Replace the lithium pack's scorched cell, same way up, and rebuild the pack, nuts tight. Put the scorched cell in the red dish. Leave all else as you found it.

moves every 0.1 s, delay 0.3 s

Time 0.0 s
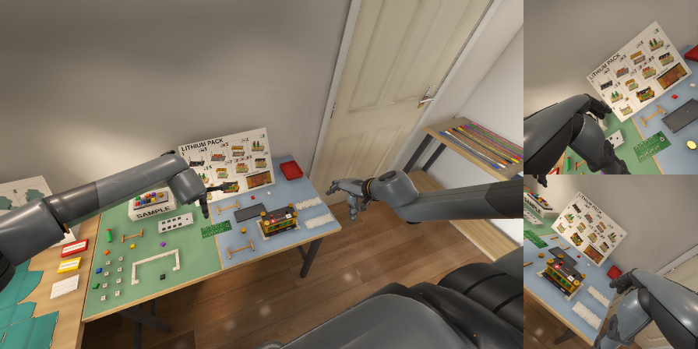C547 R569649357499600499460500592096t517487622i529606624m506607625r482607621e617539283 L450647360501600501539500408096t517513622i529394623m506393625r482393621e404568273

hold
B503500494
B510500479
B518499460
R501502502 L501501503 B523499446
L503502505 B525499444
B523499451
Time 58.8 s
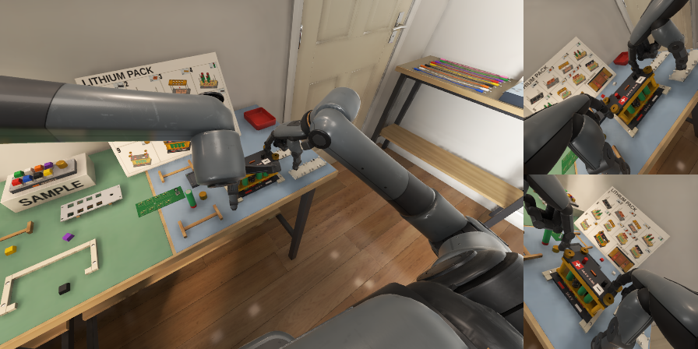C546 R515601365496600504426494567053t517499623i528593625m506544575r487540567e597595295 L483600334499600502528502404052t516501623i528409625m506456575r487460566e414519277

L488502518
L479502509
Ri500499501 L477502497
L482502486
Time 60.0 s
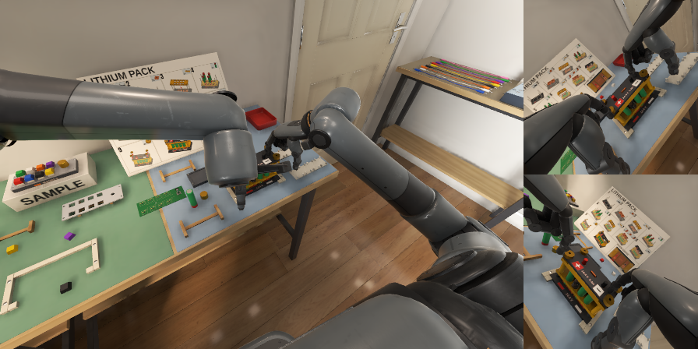C546 R516601365496600504426494567053t517499623i528592625m506544575r487540567e598595295 L488600335499600502529502404052t516501624i527410625m506456575r487460566e418519280

L477501497i500496500
Ri500496500 L481503486
R500512502i500496501 L495503480i499505501
Ri500496501 L509503482i499509501
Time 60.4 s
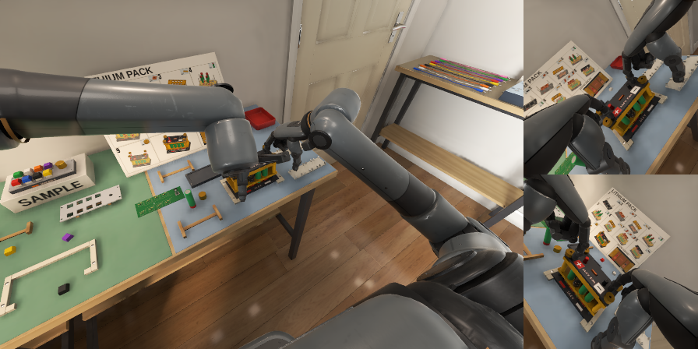C547 R515601364495600504425494566054t517499623i528596625m506544575r487540567e597595295 L486599341499600501527502404054t516501623i528405625m506456575r487460566e417521279

R503513501 L521502493i499510502
L526502505i499511502
L523503516i499507501
R503513501 L506503523i500501500
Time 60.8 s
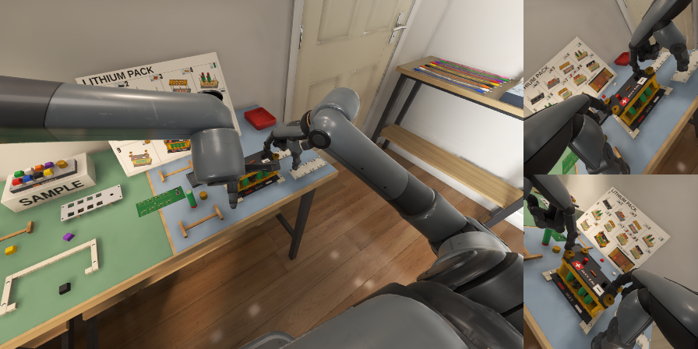C546 R515601365496600504426494567052t517499623i528592625m506544575r487540567e597595295 L483600334499600502529502404056t516501624i528401624m506456575r487460566e414519277

L489501518i500497499
R500512501 L478501509i500495499
L476501497
Ri500494501 L479502486i500498500
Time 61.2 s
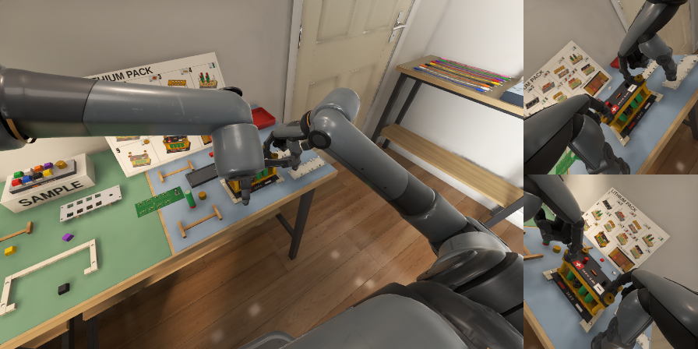C547 R515601364495600504425494566054t517499623i528595624m506544575r487540567e596595295 L489600339499600501528501404051t516501624i527412626m506456575r487460566e419521280

R500512501i499493502 L494502479i499504501
L509502481i499508502
Ri500495501 L521501493i499510502
R502513500 L527501505i499510502
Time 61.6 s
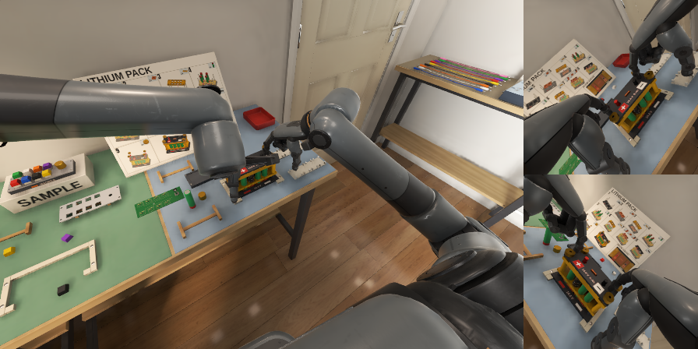C547 R515601364495600504425494566054t517499623i528595624m506544575r487540567e597595295 L482600338499600502527502404057t516501623i529399623m506456575r487460566e413520277

L523502516i499507501
R504514501 L507503524i500501500
L489501518i500497499
Ri499492501 L479501508i500496499
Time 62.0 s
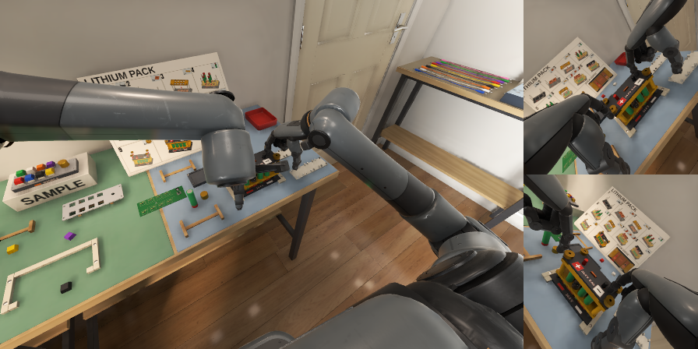C546 R516601365496600504426494567053t517499623i528593625m506544575r487540567e598595296 L488599335499600502529502404052t516501624i527410626m506456575r487460566e418519280

R501512502i499491501 L476501497i500494499
Ri499490501 L479502486i500498500
R500512501i499490501 L494502479i499504501
Ri499491501 L510501481i499508502
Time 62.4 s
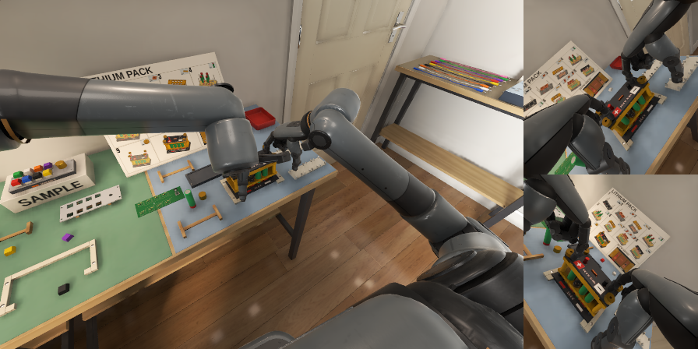C547 R515601364495600504425494566055t517499623i528597625m506544575r487540567e597595295 L487600341500600501526501404053t516501623i528408625m506456575r487460566e417521280

Ri499492501 L521501492i499510502
R503513499 L527501505i499509501
L523502516i499507501
R505513501 L508502523i500501500
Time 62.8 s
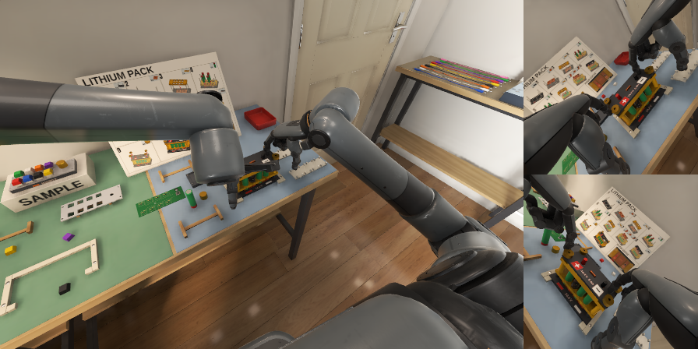C546 R515601365496600504426494567052t517499623i528592625m506544575r487540567e598595295 L483600334499600502529502404056t516501624i528401624m506456575r487460566e414519277

R504513501i499493501 L489501518i500497500
L480501510i500496499
R500512500i499491501 L482501505i500494499
hold
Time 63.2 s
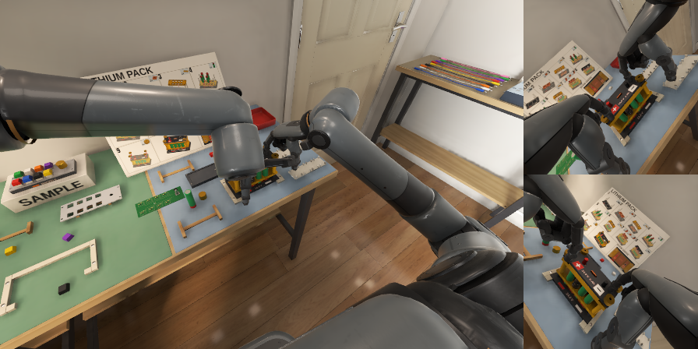C547 R515601364495600504425494566053t517499623i528594625m506544575r487540567e596595295 L489600339499600501528501404051t516501624i527412626m506456575r487460566e419521280

L496501500500499500500
R501513500
L500501500i500503501
R502513500 L499501499
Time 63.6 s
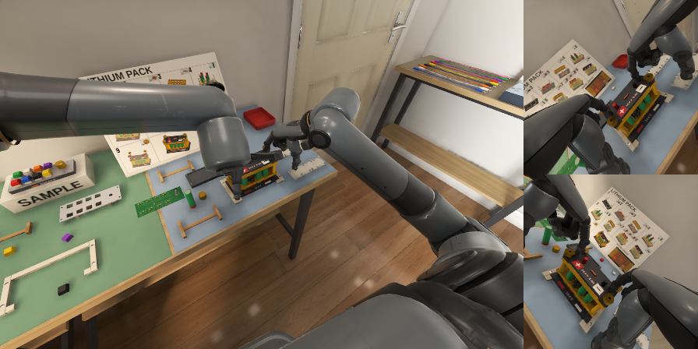C547 R515601364496600504426494566053t517499623i528593625m506544575r487540567e597595295 L484600341499600501527501404054t516501623i528405624m506456575r487460566e416521279

L495501493i499504501
L492501485i499505501
L500501481i499507501
L511501483i499508501
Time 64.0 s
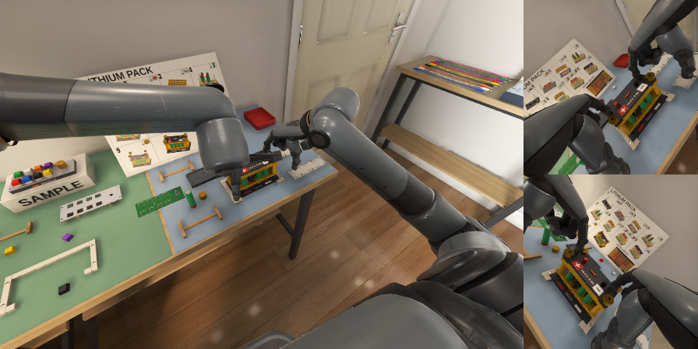C547 R515601365495600504426494567052t517499623i528592625m506544575r487540567e597595295 L483600341499600502528502404055t516501623i528404625m506456575r487460566e415521278

L521501495i499506500
Ri500494501 L523501507i500502500
L512501517i500498500
L500501522i500496500
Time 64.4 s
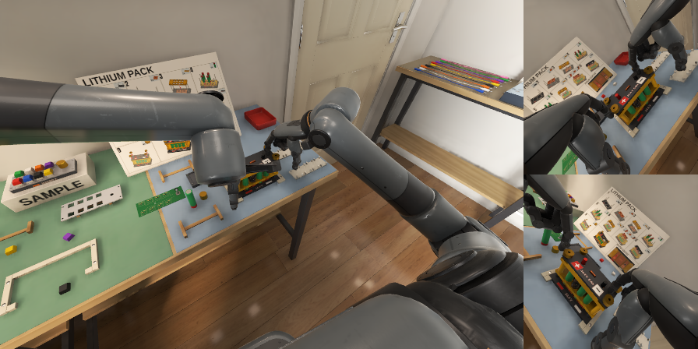C546 R515601365496600504426494567052t517499623i528592625m506544575r487540567e597595295 L483600334499600502528502404052t516501624i528409625m506456575r487460566e414520277

L488502518
L480502510
Ri499493501 L477502497i500496499
L481502485i500501500
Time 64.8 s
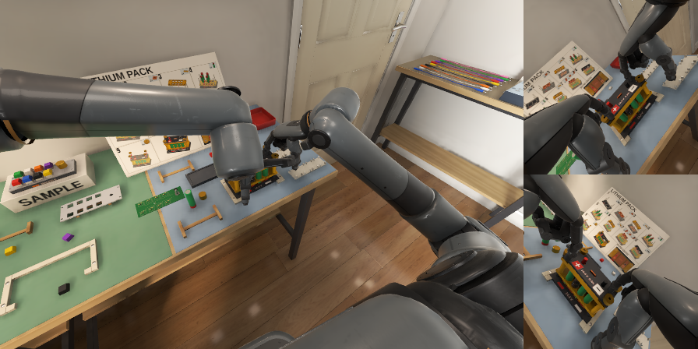C547 R515601365495600504426494567053t517499623i528593625m506544575r487540567e597595295 L489600339499600501528501404051t516501623i527411626m506456575r487460566e419521280

L498501481
L512501483i499506501e506492500
L521501494e515496507
L523501507i500502500
